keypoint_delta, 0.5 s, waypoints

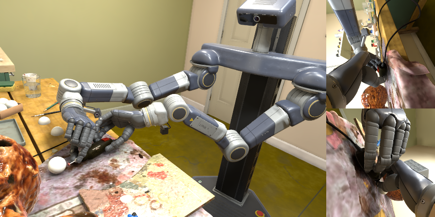R -189 353 478, -3 71 -70, 75 -45 -49, 0, tips 14 36 125, 16 58 126, 6 44 67, -10 41 59, -21 41 54. L -138 353 548, -53 52 -67, 83 15 -54, 29, tips 14 -26 124, 21 -72 125, 4 -69 124, -12 -66 122, -28 -68 109. Camera 1175, 4 38 92, 100 -10 0

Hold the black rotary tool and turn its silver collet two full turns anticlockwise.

R515490486462516531479520520t501493500i499505500m500500502r500500502l500500502 L499505500489500508515506492t504485496i499513497m500503499r500499500l500500500
